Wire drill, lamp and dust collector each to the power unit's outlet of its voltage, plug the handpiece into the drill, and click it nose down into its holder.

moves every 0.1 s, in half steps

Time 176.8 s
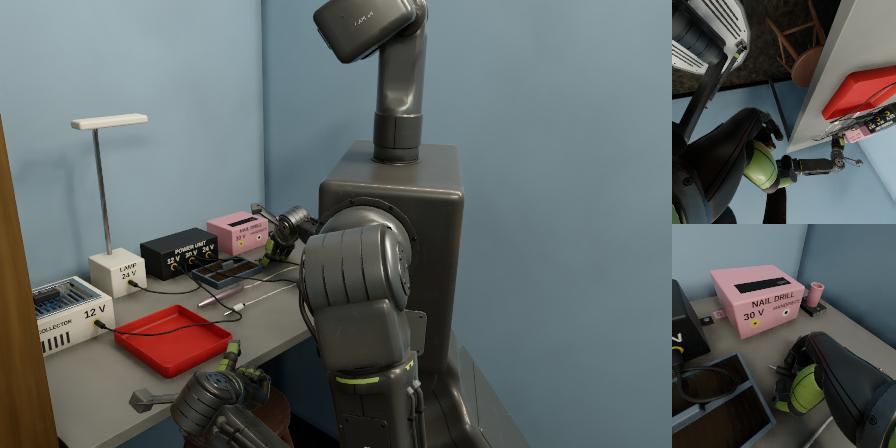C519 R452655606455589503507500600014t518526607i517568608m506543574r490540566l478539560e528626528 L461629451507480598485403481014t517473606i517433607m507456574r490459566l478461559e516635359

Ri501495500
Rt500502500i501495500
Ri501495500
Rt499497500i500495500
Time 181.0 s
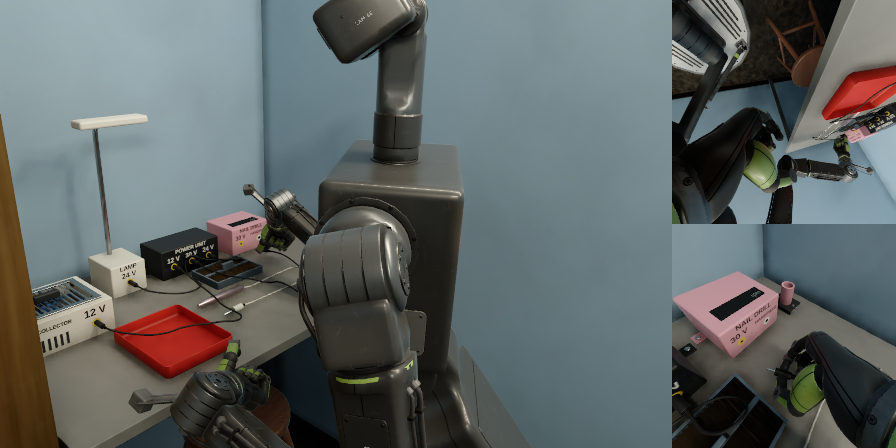C519 R453646605456589509542512590001t518533607i520554609m506545563r489544556l477542551e516626527 L461629451507480598485403481014t517473606i517433607m507456574r490459566l478461559e516635359

R501500498490532500500e466492504
R501500496489532498500
R501498496489528498500
R499498496492522500500
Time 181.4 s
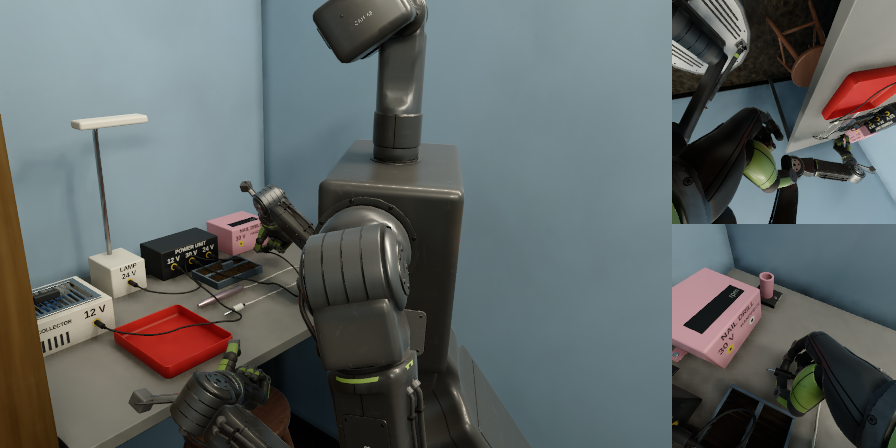C519 R453647605459590512562518576001t518533607i520554609m506545563r489544556l477542551e508624527 L461629451507480598485403481014t517473606i517433607m507456574r490459566l478461559e516635359

R500498498494516501500
R501500498496512501500
hold
R501498498500502500500
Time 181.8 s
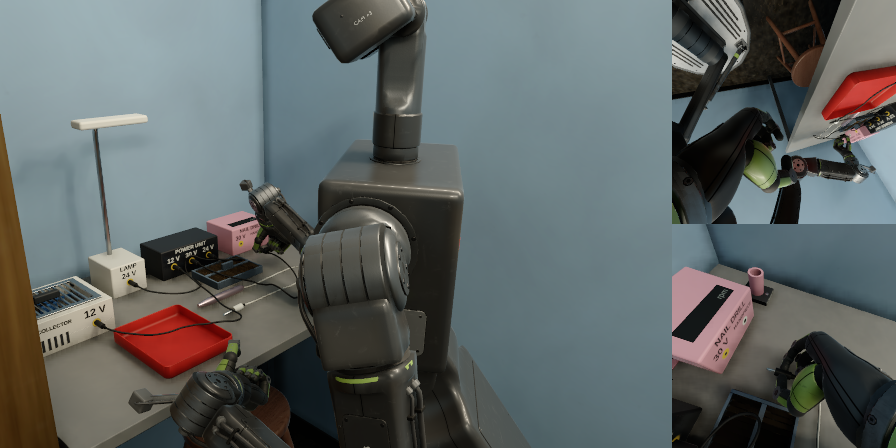C519 R453647605459590513569521570001t518533607i520554609m506545563r489544556l477542551e505624527 L461629451507480598485403481014t517473606i517433607m507456574r490459566l478461559e516635359

hold
R500496498
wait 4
R497498503
R490500511
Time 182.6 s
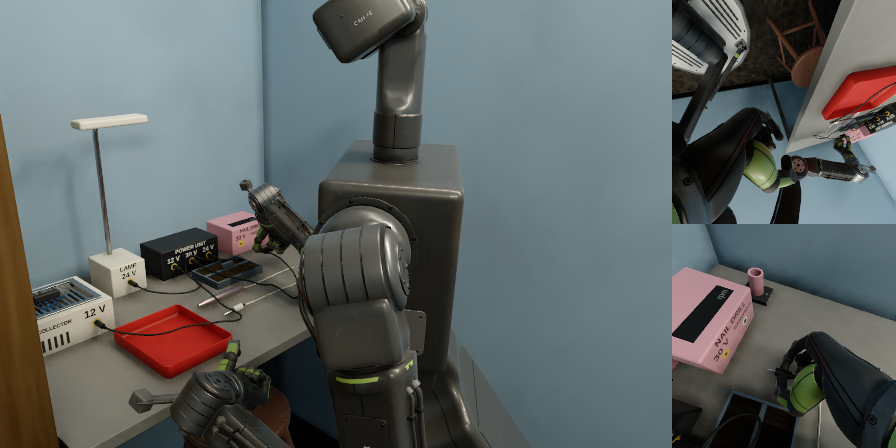C519 R453647605459590513569521569001t518533607i520554609m506545563r489544556l477542551e505623527 L461629451507480598485403481014t517473606i517433607m507456574r490459566l478461559e516635359

R480502519
R471502525
R468502528
R470502528
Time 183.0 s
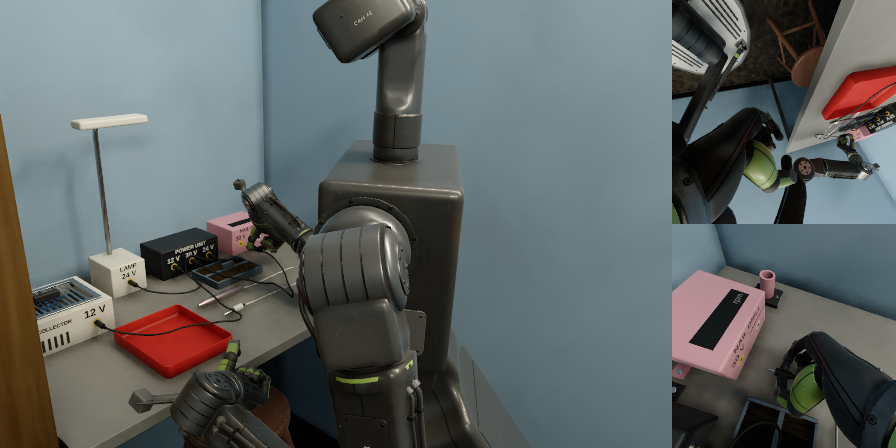C519 R448648610460591513569521569001t518533607i520554609m506545563r489544556l477542551e499619531 L461629451507480598485403481014t517473606i517433607m507456574r490459566l478461559e516635359

R478500522t501510493i502486490r500499500
R486500511
R495498505t501509494i502487491
hold
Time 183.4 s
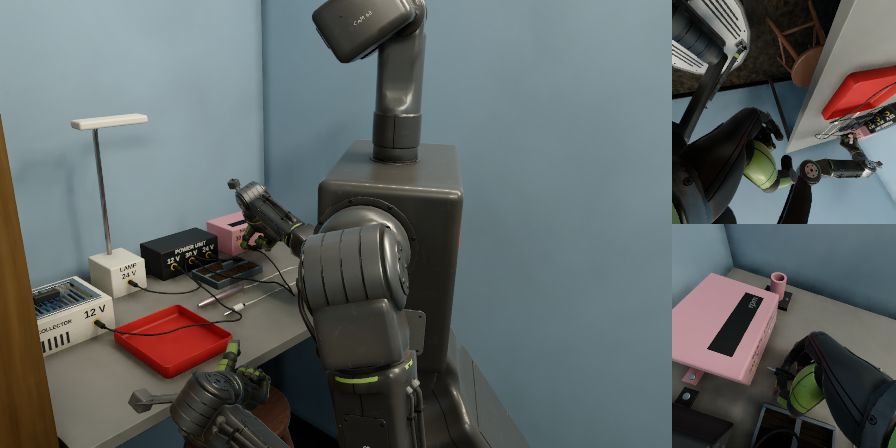C519 R444649614460591513569521569001t519533607i519553609m506545563r489543556l478542551e496616533 L461629451507480598485403481014t517473606i517433607m507456574r490459566l478461559e516635359

hold
hold
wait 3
R498498499500498500500
R495498503500492502500
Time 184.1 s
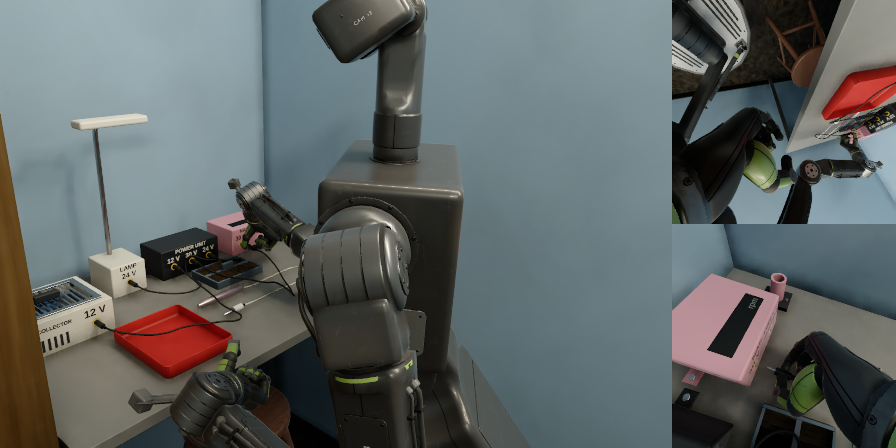C519 R444649614459590513569521569001t519533607i519553609m506545563r489543556l478542551e496616533 L461629451507480598485403481014t517473606i517433607m507456574r490459566l478461559e516635359

R493496506502490501500
R493496506502488501500
R493498506502490501500
R493498506
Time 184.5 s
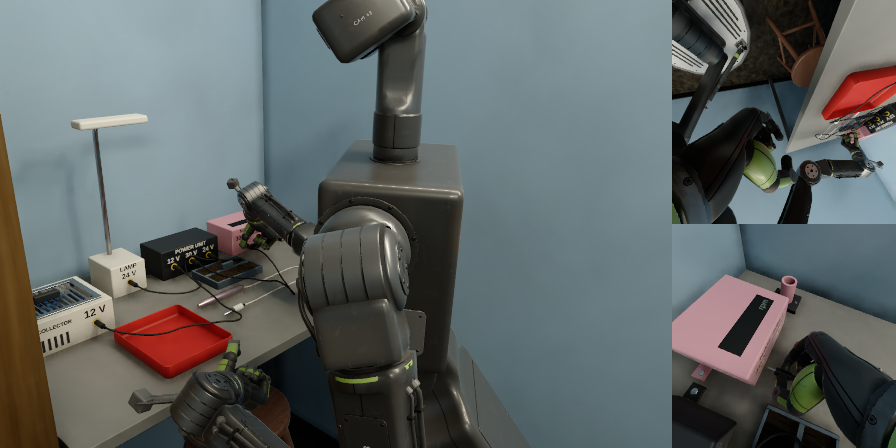C519 R442649616458590511563521575001t519533607i519553609m506545563r489543556l478542551e496615534 L461629451507480598485403481014t517473606i517433607m507456574r490459566l478461559e516635359

R491496504
R491496504
R493498504
R493496506
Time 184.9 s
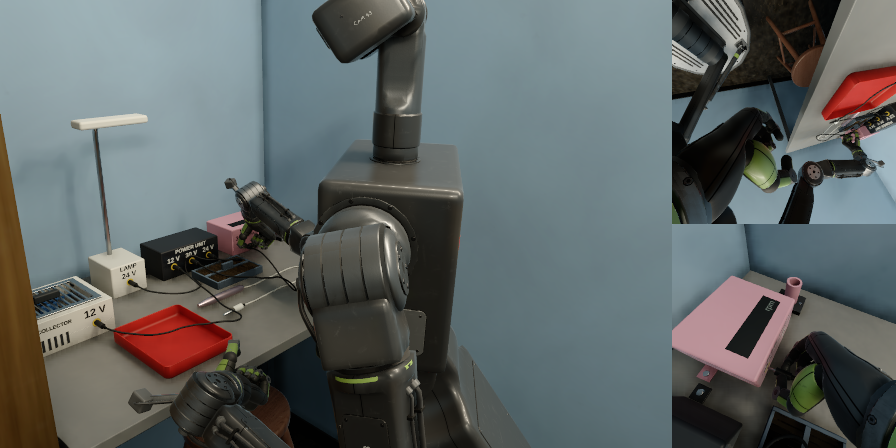C519 R440649617457590511562521575001t519533607i519553609m506545563r489543556l478542551e495614535 L461629451507480598485403481014t517473606i517433607m507456574r490459566l478461559e516635359

R493496506
R493496506500500500500t500510494
R501498498t501512493i504484489
hold
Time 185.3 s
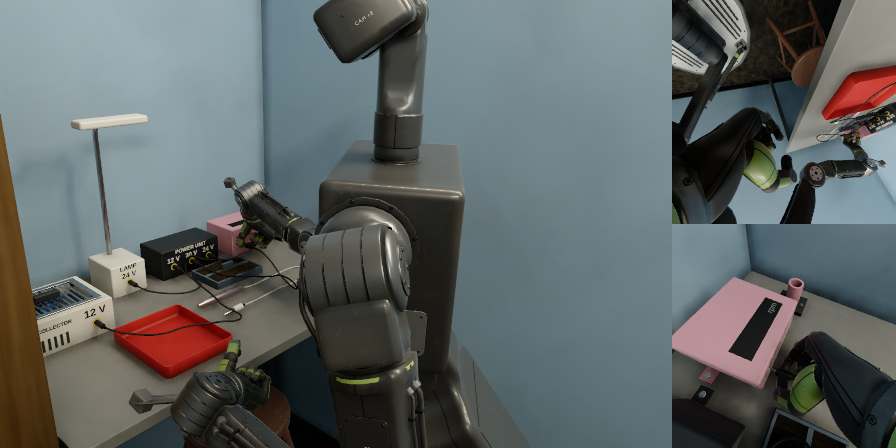C519 R440649618457590511562521575001t518533607i519554609m506545563r489543556l478542551e494613535 L461629450507480598485403481014t517473606i517433607m507456574r490459566l478461559e516635359

hold
R500496498
hold
hold
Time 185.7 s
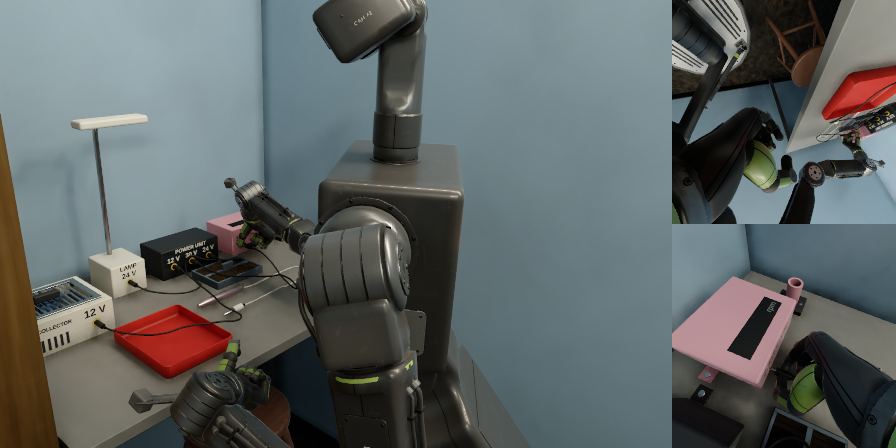C519 R440649618457590511562521575001t519533607i519553609m506545563r489543556l478542551e494613535 L461629451507480598485403481014t517473606i517433607m507456574r490459566l478461559e516635359

R498496500t500511494i503485490
R496496501t501516490i504481486
R495496503t502519487i506479482
R493496504t503522485i506476479
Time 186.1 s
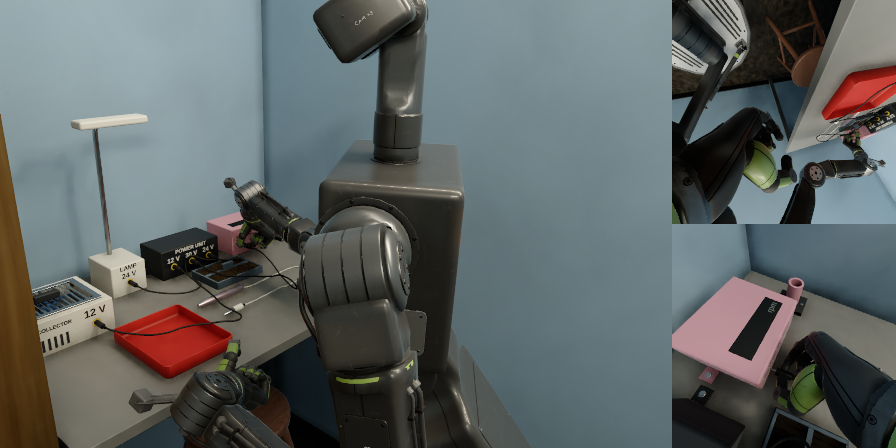C519 R440649618458590510562521575001t518534607i519553608m506545563r489543556l478542551e494613536 L461629451507480598485403481014t517473606i517433607m507456574r490459566l478461559e516635359

R491494504t503525482i507474476
R491496506t503527479i507472473
R491496506t504528478i508471471
R491494506
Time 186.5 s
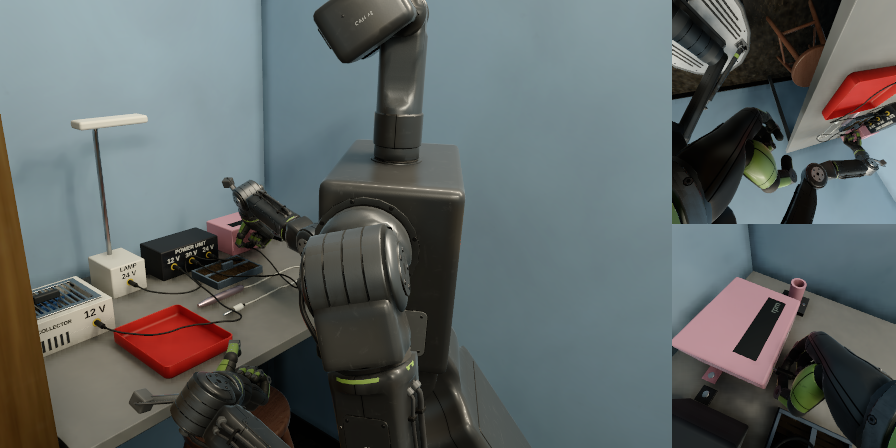C519 R439649619458590510562521575000t518535606i519554609m506545563r489543556l478542551e492611536 L461629450507480598485403481014t517473606i517433607m507456574r490459566l478461559e516635359

R488494509t504527479
R486494510
R484494512
R482492512
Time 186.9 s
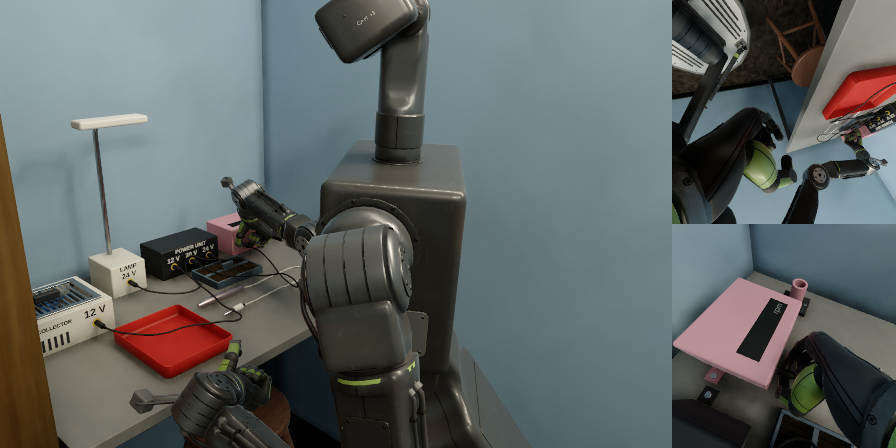C519 R437649619458590510563521575000t516536606i519555609m506545563r489543556l478542551e491610537 L462629450508480598485403481014t517473606i517433607m507456574r490459566l478461559e516635359

Rt506526478i508470472
R488494509
hold
hold
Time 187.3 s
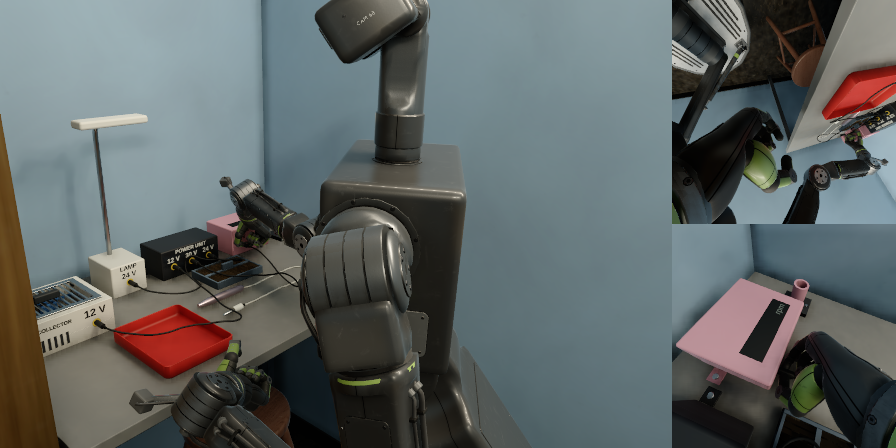C519 R437649619458590510563521575000t516536605i518556608m506545563r489543556l478542551e490609537 L462629450507480598485403481014t517473606i517433607m507456574r490459566l478461559e516635359

R493494504
R498496500
R501496498
R505498495
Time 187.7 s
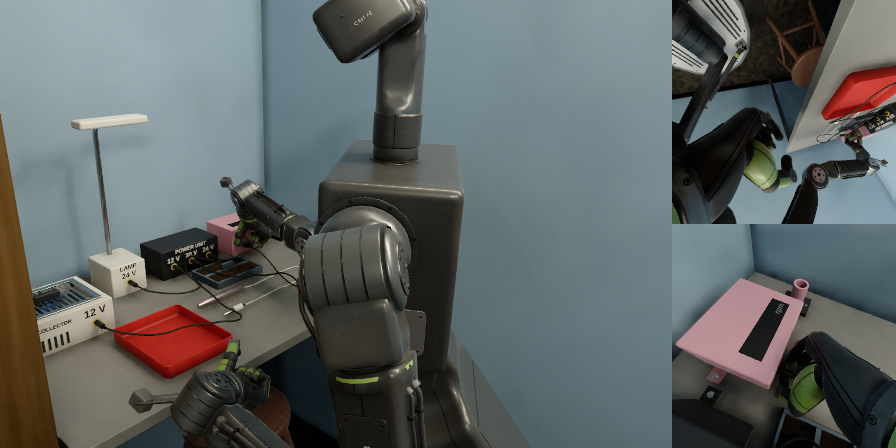C519 R437649619457590511562521575000t518536605i518556608m506545563r489543556l478542551e491611536 L461629451507480598485403481014t517473606i517433607m507456574r490459566l478461559e516635359

hold
R503496495
Rt502523482i507471476m500500499r500501499l501501500
Rt501519486i506474481r500501498l500501499
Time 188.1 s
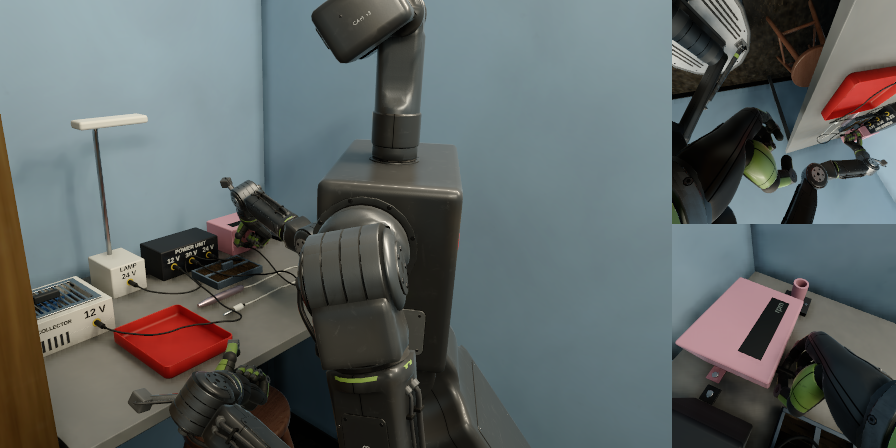C519 R437649619457590511562521575000t519536606i519556608m506545562r490543556l478542550e492611536 L461629451507480598485403481014t517473606i517433607m507456574r490459566l478461559e516635359

Rt501514492i504481488r500501499
Rt500505497i501493496r500499500l500499500
Rt500499500i500501500m500500501r500499501l500499501
Rt500498499i500503499
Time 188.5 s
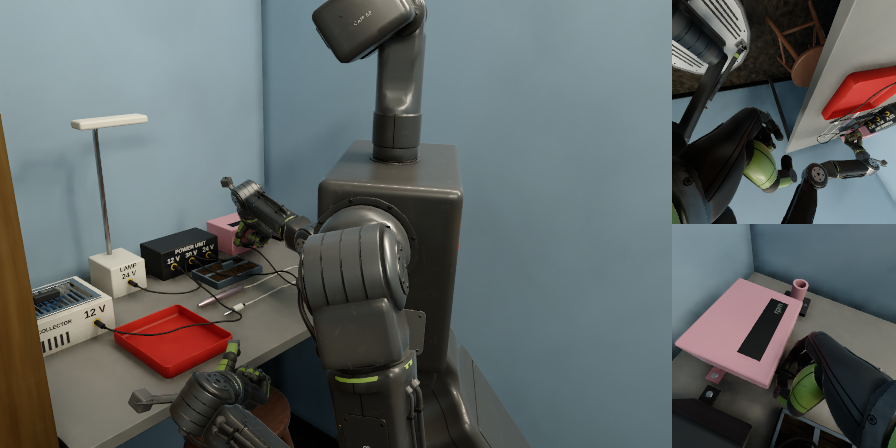C519 R437649619457590511562521575002t519534606i518557609m506545562r490543556l477541550e492611536 L461629451507480598485403481014t517473606i517433607m507456574r490459566l478461559e516635359

Rt500496499i499505499
Rt499494501i499507499m500499505r500498503l501500501
Rt499495500m500498507r500498506l501498505
Rt499499501i500503500m500498507r500498506l501499504
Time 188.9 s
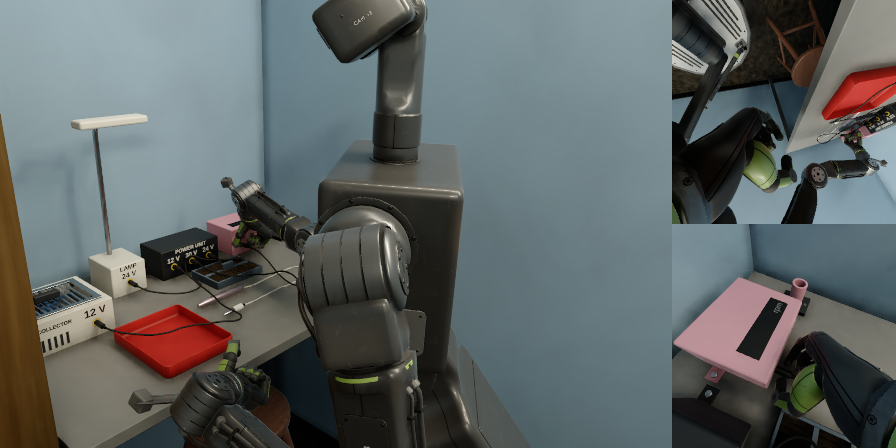C519 R438649619458590511562521575010t518529606i518564608m506544568r490541560l478540553e492611536 L461629451507480598485403481014t517473606i517433607m507456574r490459566l478461559e516635359

Rt499497500i500504500m500500506r500500503l501498506
R501492498m500500505r500500502
R505484495r500500502l501499504
R510472491
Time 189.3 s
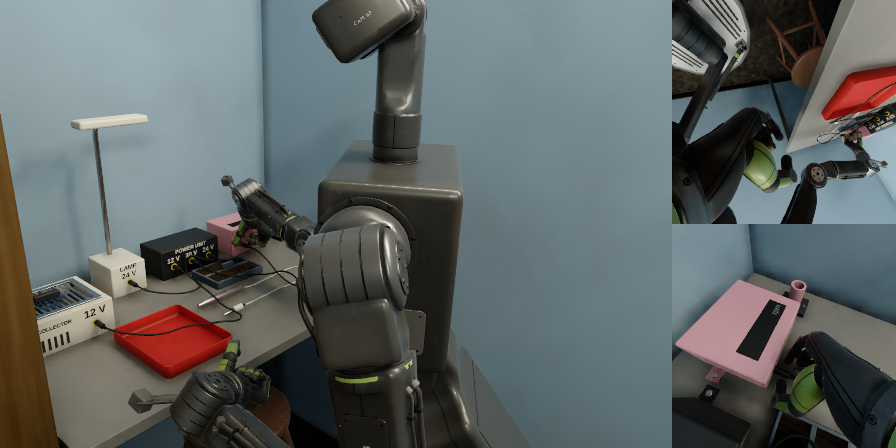C519 R438648618458590511562521575014t517526606i518567608m506543573r490541563l478539558e492611536 L461629451507480598485403481014t517473606i517433607m507456574r490459566l478461559e516635359

R515460486r500500502
R522448480r500500502
R527440473500496500500t500499500i500502500
R527440467500492500500
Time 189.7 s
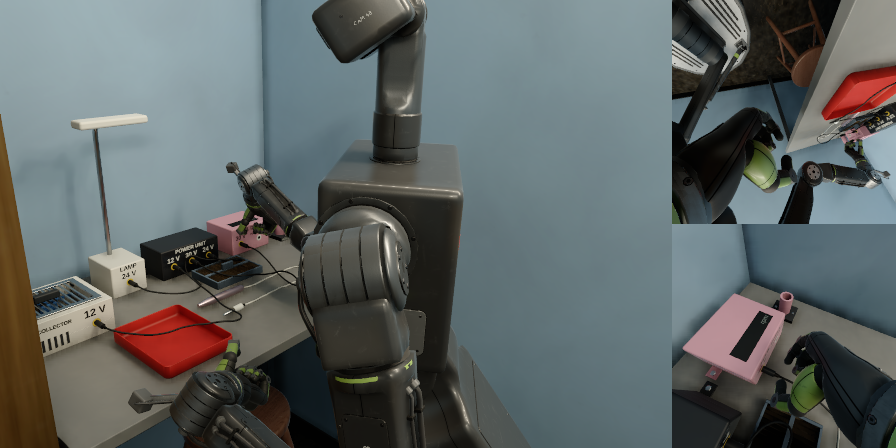C519 R442637614457590510562520576015t517526606i518568608m506543574r490540566l479539559e495614535 L461629451507480598485403481014t517473606i517433607m507456574r490459566l478461559e516635359

R526448461502488500500i499501500
R522458454502480500500
R515470451502474500500
R510480448504468499500
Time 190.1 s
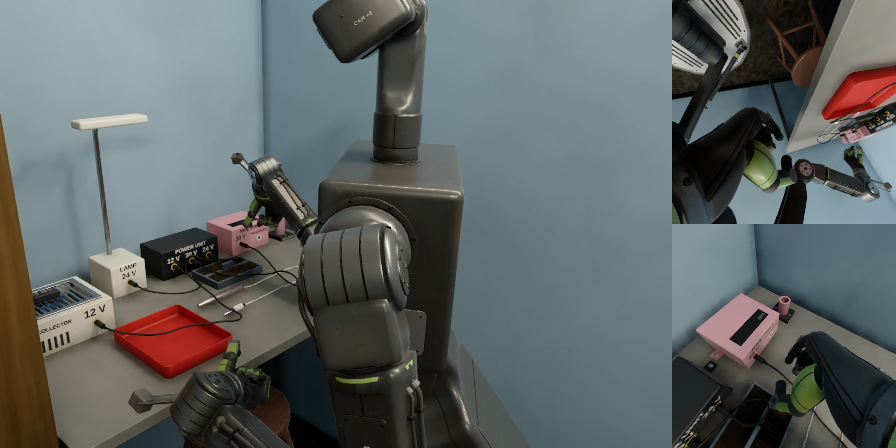C519 R447628604456590505548519586016t517525606i517569608m506543574r490540566l479539559e502619533 L461629451507480598485403481014t517473606i517433607m507456574r490459566l478461559e516635359

R508490447506466499500e544524487
R506494447506464501500
R506496447504464501500
R506498445504464501500
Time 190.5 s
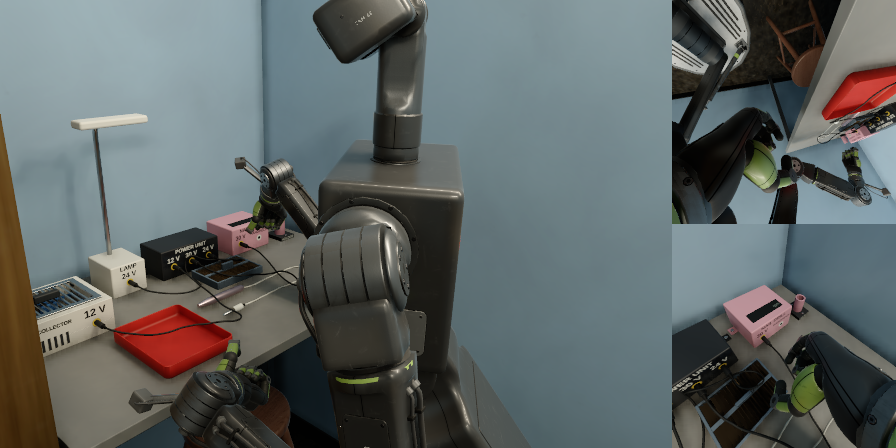C519 R448627592456590497523515596016t517525606i517569608m506543574r490540566l479539559e511624529 L461629451507480598485403481014t517473606i517433607m507456574r490459566l478461559e516635359

R506502445504464501500
R504504446504464501500
R504504446504462501500
R504506446504462501500
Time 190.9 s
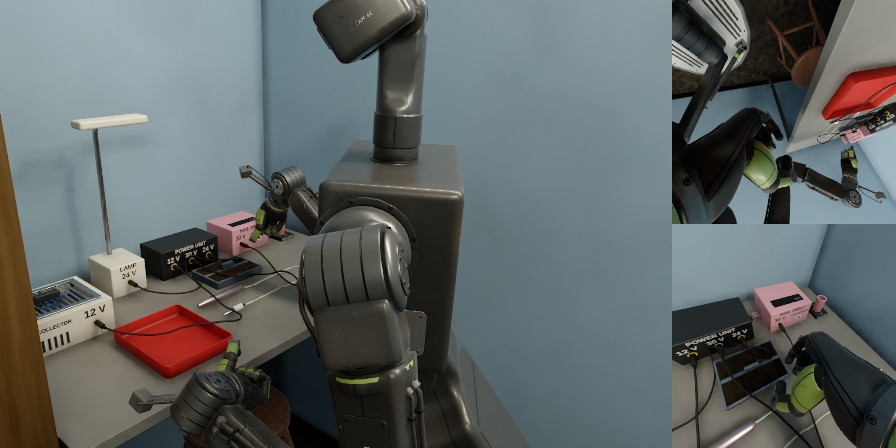C519 R449629580458590488495511599016t517525606i517569608m506543574r490540566l479539559e519628525 L461629451507480598485403481014t517473606i517433607m507456574r490459566l478461559e516635359

R506506445504464501500
R506508445503464503500
R504510446503464503500
R504512446505464503500
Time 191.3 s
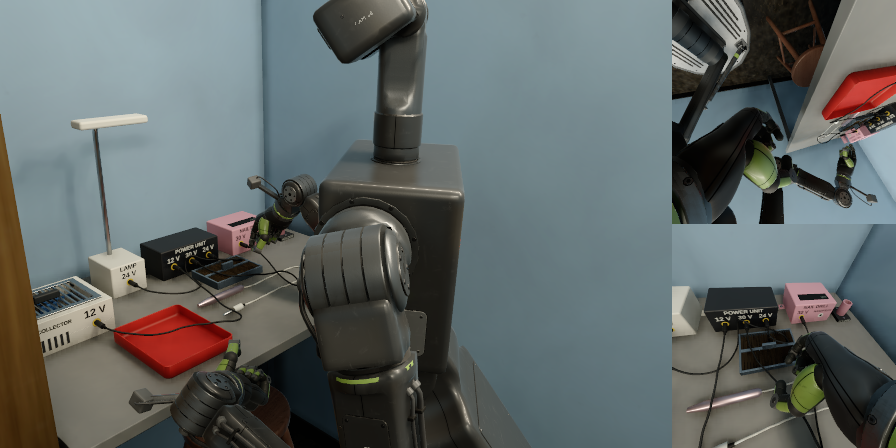C519 R450631568461590479468508595016t517525606i517569608m506543574r490540566l479539559e528630521 L461629451507480598485403481014t517473606i517433607m507456574r490459566l478461559e516635359

R504514446505464503500
R503516444503464503500
R503516444503464503500
R504518446503464503500
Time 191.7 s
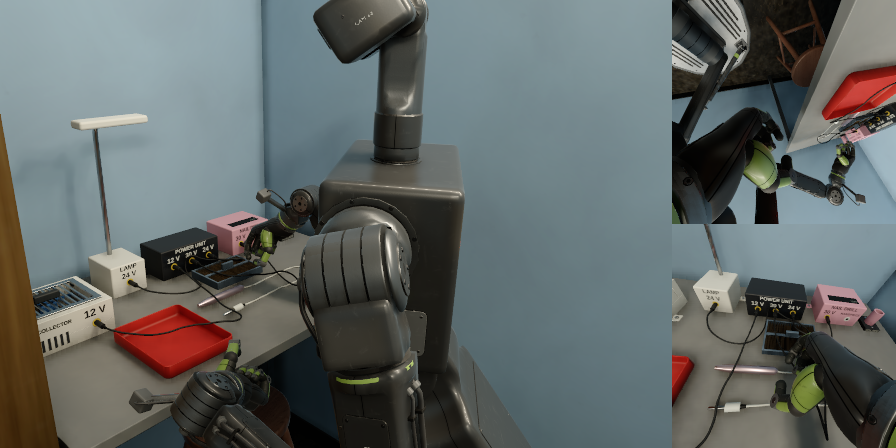C519 R451634557465590473447505584016t517525606i517569608m506543574r490540566l479539559e536631516 L461629451507480598485403481014t517473606i517433607m507456574r490459566l478461559e516635359

R502520446501464506500
R502522446501466506500
R503520450503468503500
R502518458503472503500
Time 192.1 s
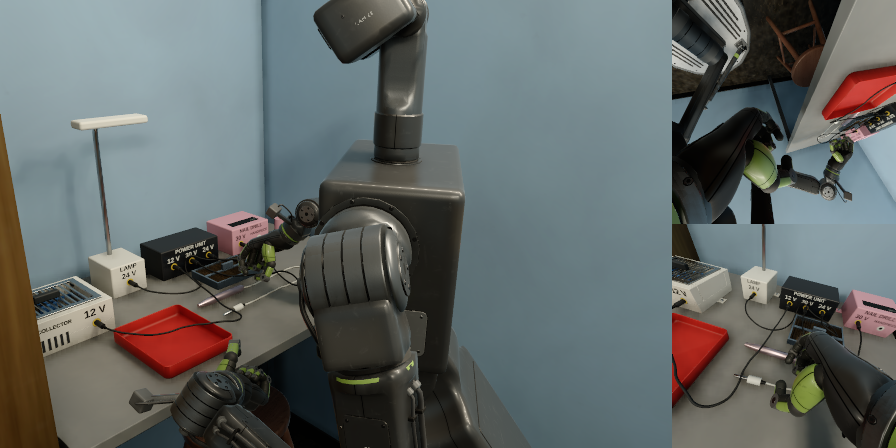C519 R452640544471589465424501566016t517525606i517569608m506543574r490540566l479539559e543631513 L461629451507480598485403481014t517473606i517433607m507456574r490459566l478461559e516635359

R500514467501478504500
R500510475500484502500
R500506484500490500500
R498502492
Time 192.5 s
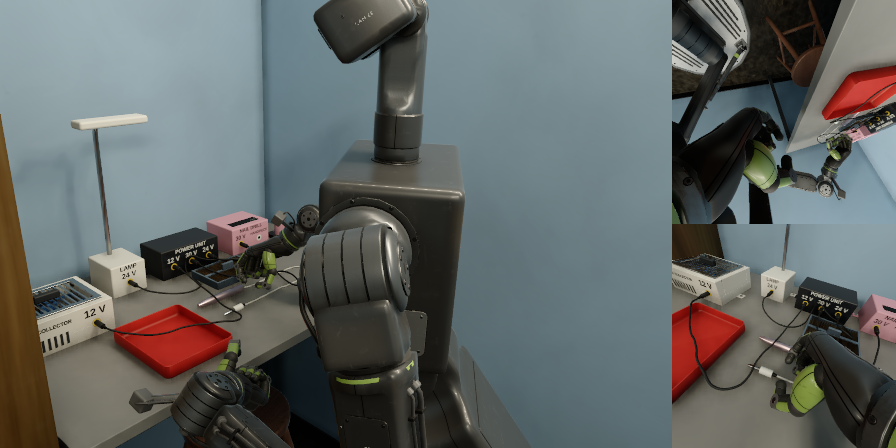C519 R453642540474589463418500557016t517525606i517569608m506543574r490540566l479539559e546630512 L461629451507480598485403481014t517473606i517433607m507456574r490459566l478461559e516635359

hold
hold
hold
R497504495
R492510492
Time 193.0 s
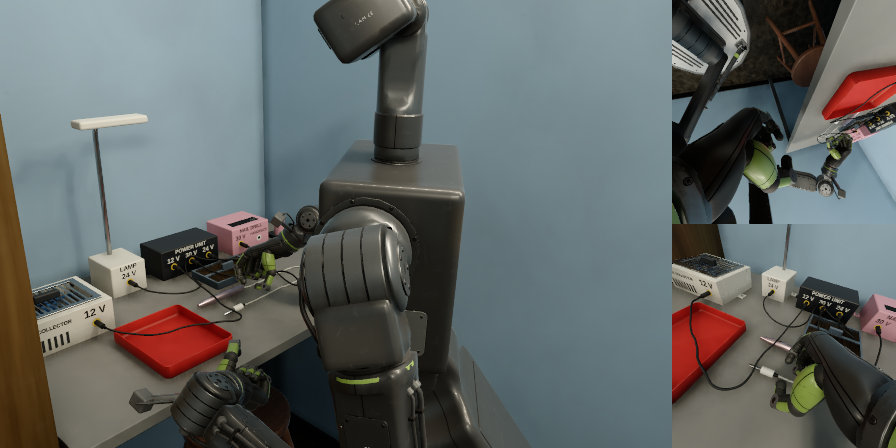C519 R452643539474589463418500557016t517525606i517569608m506543574r490540566l479539559e546630512 L461629451507480598485403481014t517473606i517433607m507456574r490459566l478461559e516635359

R485516487
R477524483500502500500
R475532481500504500500
R477534481500504500500
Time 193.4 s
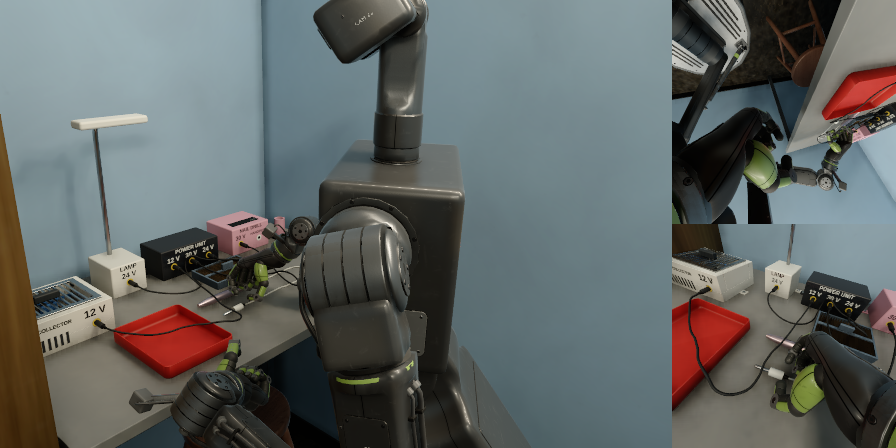C519 R448649536473589463419500559016t517525606i517569608m506543574r490540566l479539559e544632508 L461629451507480598485403481014t517473606i517433607m507456574r490459566l478461559e516635359

R482532486
R488526491
R495518495
R498510499
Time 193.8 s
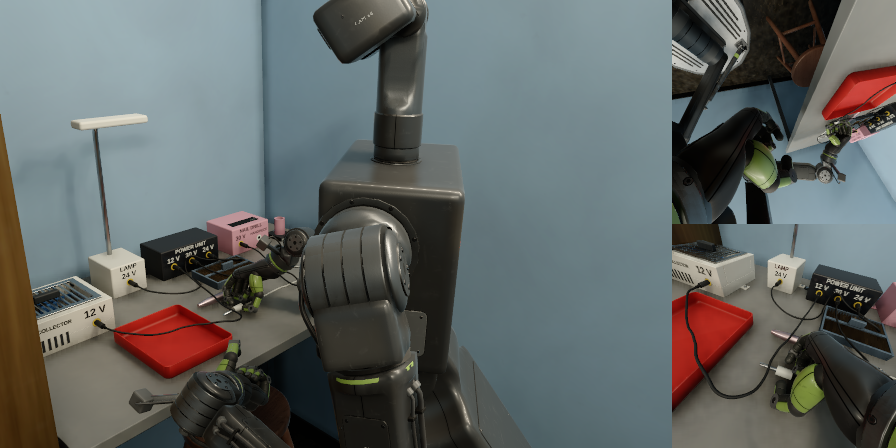C519 R446654534473589463419500559016t517525606i517569608m506543574r490540566l479539559e543633505 L461629451507480598485403481014t517473606i517433607m507456574r490459566l478461559e516635359

hold
R500500498
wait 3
R500500498500502500500
R500502498
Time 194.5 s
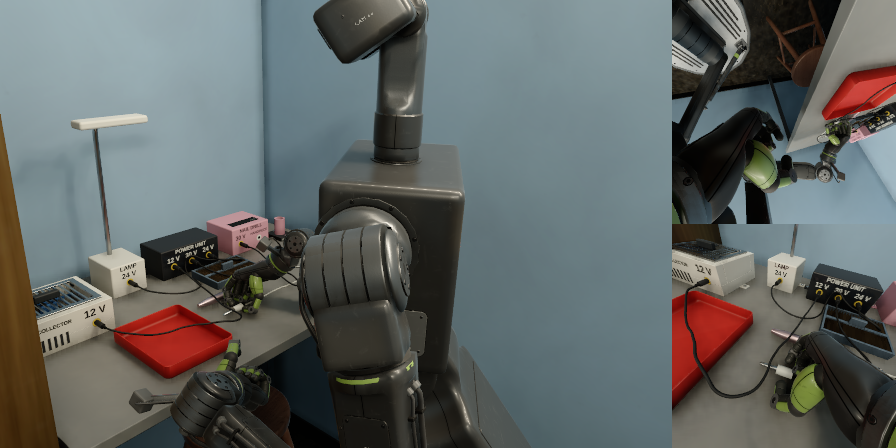C519 R446655534473589463420500560016t517525606i517569608m506543574r490540566l479539559e543633505 L461629451507480598485403481014t517473606i517433607m507456574r490459566l478461559e516635359

R498502499
R498502500t500505500i501495500
hold
R500500498i501495500
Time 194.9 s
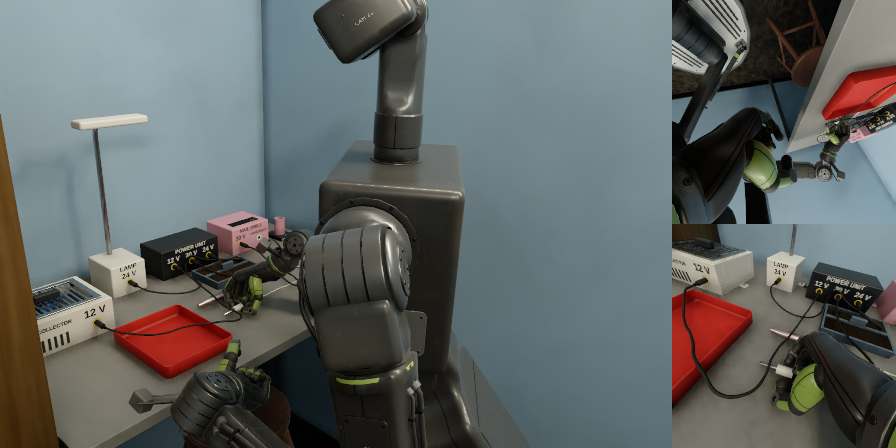C519 R446655534473589463420500560011t517528606i518565608m506543574r490540566l479539559e543633505 L461629451507480598485403481014t517473606i517433607m507456574r490459566l478461559e516635359

R500500498t500502500i500495500
Ri500495500
Rt500502500i500495500
Rt500503500i501494500
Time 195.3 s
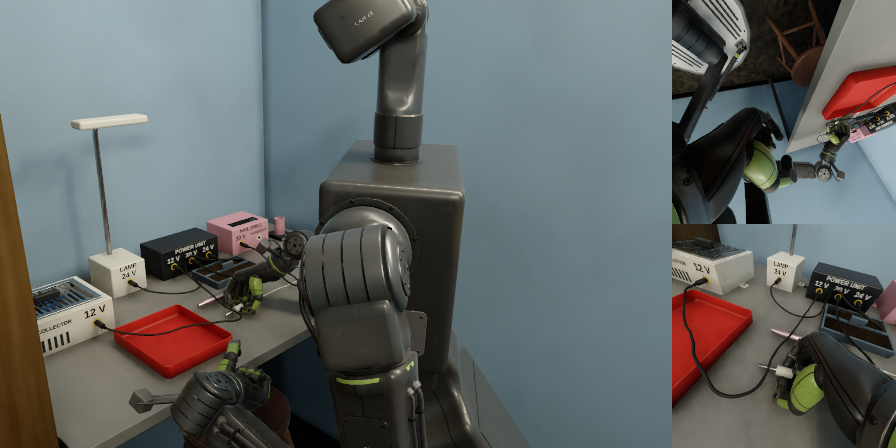C519 R446656534473589463420500560006t517531606i518560608m506543574r490540566l479539559e543633504 L461629451507480598485403481014t517473606i517433607m507456574r490459566l478461559e516635359

Rt500504500i501494500
Rt500501499i500497498
Rt501507496i501493495m500500498r500500498l500501498
R500502498t502513492i503488491m500500497r500500497l501500497
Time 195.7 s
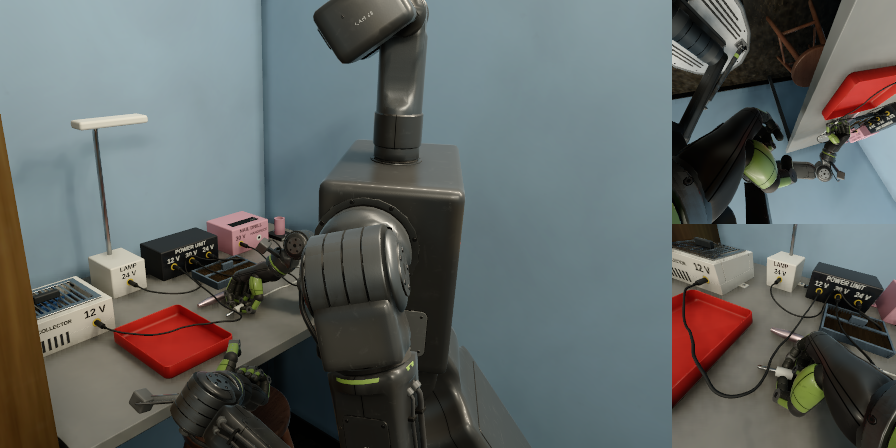C519 R446656534473589463420500560003t517532606i518557608m506543573r490540565l479539559e543633504 L461629451507480598485403481014t517473606i517433607m507456574r490459566l478461559e516635359

Rt501511494i502490494m500500497l501500497
R500502498t500505498i500494497m500500497r500500497l501501497
Rm500500497r500500497l501500497
R498504500m500500497l500500498
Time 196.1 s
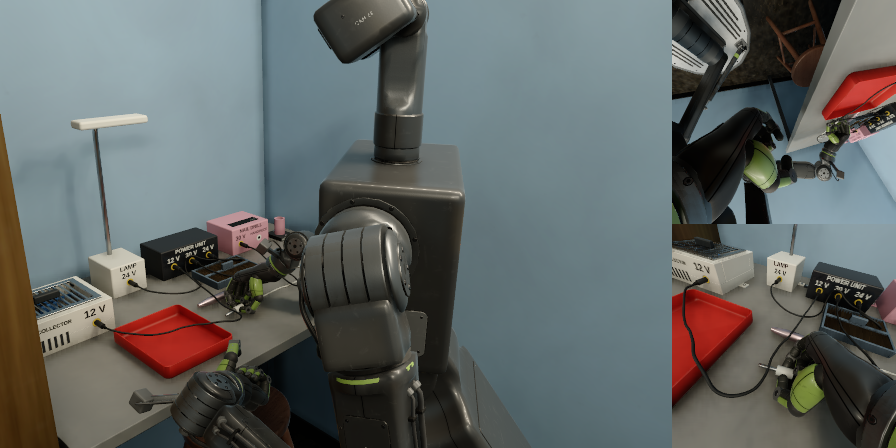C519 R446656534472589463420500560002t518534606i518558607m506543569r490540561l479540555e543633504 L461629451507480598485403481014t517473606i517433607m507456574r490459566l478461559e516635359

R498504500t501507496i502492496m500500497r500501497l500500498
Rt501508495i502490495m500500497l500500498
Rt501510495i502489494m500500497r500501497l500501498
Rt500511494i502488493m500500497
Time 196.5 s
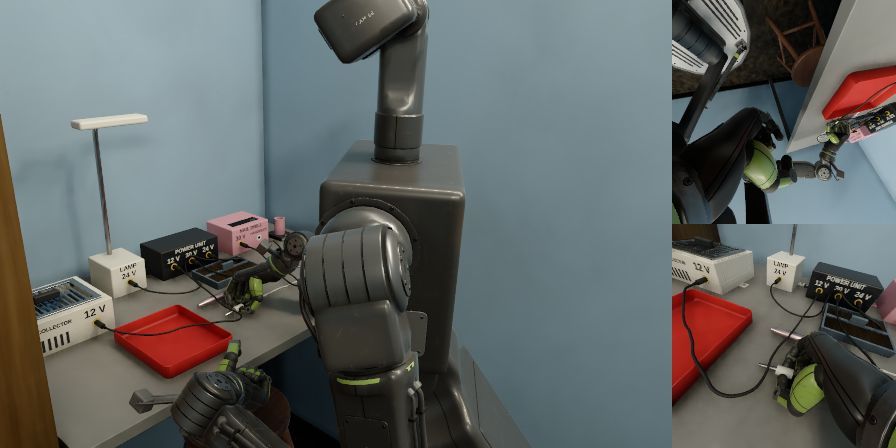C519 R446656534472589463420500560002t519534606i519558607m506543565r490541558l479540553e543633504 L461629450507480598485403481014t517473606i517433607m507456574r490459566l478461559e516635359

R500502498t501513493i503487492m500501498r500501498l500501499
Ri503487493l500501499
Rt501515492i503484491m500501499r500501499l500501499
R502500501t501518489i504481488
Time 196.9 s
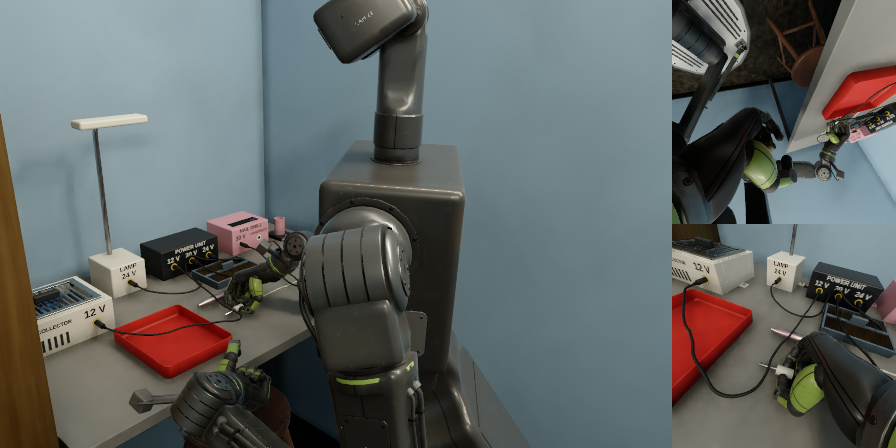C519 R445656534472589464420500560002t519534605i518557607m506544563r490542556l478541551e543633504 L461629451507480598485403481014t517473606i517433607m507456574r490459566l478461559e516635359

R506496507t501519488
R513490513t502521487i505479487
R519484518t501517490i503482490m500501499r499501499l500501500
R525480521t501513493i503486493m500501498r499501498l500501499
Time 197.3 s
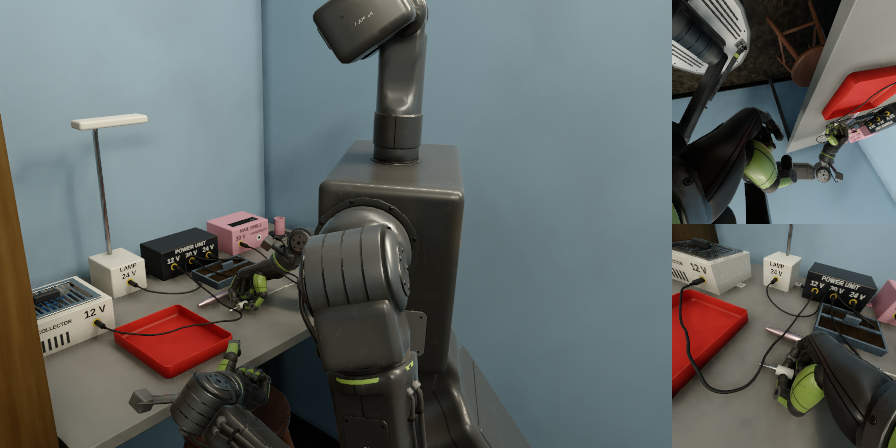C519 R448654537473589463420500560002t518534606i518557608m506545563r490543556l478542551e545632506 L461629451507480598485403481014t517473606i517433607m507456574r490459566l478461559e516635359

R529480518t500509495i502489495m500501499
R523482511r500500499
R514488507m500500501
R505492503
